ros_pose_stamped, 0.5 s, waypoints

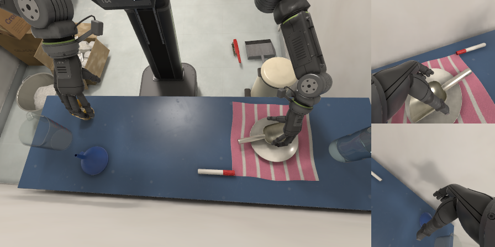R 543 20 337, 0 0 -100, 100 0 0, 81, tips 13 -10 103, 18 89 104, 3 90 105, -11 90 102, -24 88 86. L 543 540 78, -5 -41 -91, -98 -16 13, 80, tips 13 8 104, 17 -83 106, 3 -86 106, -10 -85 102, -23 -86 87. Camera 751 306 750, -32 -11 -94, -5 99 -9
right_pose: {position: {x: 0.5433, y: 0.0201, z: 0.3371}, orientation: {x: -0.707, y: -0.707, z: 0.001, w: 0.000}}
right_gripper: {position: 0.0806}
right_thumb: {thumb_x: 0.0125, thumb_y: -0.0103, thumb_z: 0.1033}
right_index: {index_x: 0.0178, index_y: 0.0890, index_z: 0.1043}
right_middle: {middle_x: 0.0033, middle_y: 0.0896, middle_z: 0.1053}
right_ring: {ring_x: -0.0106, ring_y: 0.0899, ring_z: 0.1022}
right_little: {little_x: -0.0237, little_y: 0.0878, little_z: 0.0858}
left_pose: {position: {x: 0.5429, y: 0.5401, z: 0.0778}, orientation: {x: 0.753, y: -0.623, z: 0.112, w: 0.177}}
left_gripper: {position: 0.0800}
left_thumb: {thumb_x: 0.0129, thumb_y: 0.0077, thumb_z: 0.1042}
left_index: {index_x: 0.0174, index_y: -0.0834, index_z: 0.1060}
left_middle: {middle_x: 0.0033, middle_y: -0.0863, middle_z: 0.1059}
left_ring: {ring_x: -0.0105, ring_y: -0.0849, ring_z: 0.1022}
left_little: {little_x: -0.0233, little_y: -0.0856, little_z: 0.0870}

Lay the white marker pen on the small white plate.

right_pose: {position: {x: 0.5436, y: 0.0196, z: 0.3369}, orientation: {x: -0.707, y: -0.707, z: 0.001, w: 0.001}}
left_pose: {position: {x: 0.5431, y: 0.5379, z: 0.0918}, orientation: {x: 0.756, y: -0.621, z: 0.113, w: 0.177}}
left_gripper: {position: 0.0806}
left_thumb: {thumb_x: 0.0129, thumb_y: 0.0100, thumb_z: 0.1026}
left_index: {index_x: 0.0174, index_y: -0.0873, index_z: 0.1046}
left_middle: {middle_x: 0.0034, middle_y: -0.0889, middle_z: 0.1056}
left_ring: {ring_x: -0.0104, ring_y: -0.0904, ring_z: 0.1018}
left_little: {little_x: -0.0232, little_y: -0.0876, little_z: 0.0861}
